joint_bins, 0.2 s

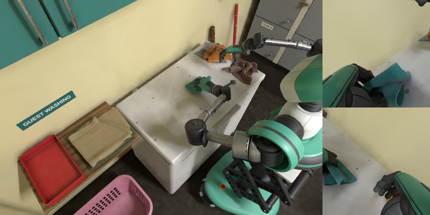R joints 75 69 -65 117 68 -59 37, 521 -203 1001, 4 14 -99, 97 25 8, 55, tips 15 12 124, 21 82 125, 4 82 125, -13 82 121, -28 84 109. L joints 75 24 -96 104 -1 -78 98, 554 -25 894, 49 -5 -87, -87 -2 -49, 6, tips 17 -47 119, 22 -67 125, 4 -67 125, -13 -63 122, -28 -64 109. Torso joints 259. Base. Camera 60 692 1906, 44 -35 -83, -66 -75 -4

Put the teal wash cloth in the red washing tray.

128 128 128 128 128 128 128 145 128 128 128 128 128 128 128 128 128 128 128 128 128 128 128 134 130 127 134 130 123 129 0 128 128 128 128 128 128 128 128 128 128 128 128 128 128 128 129 128 128 128
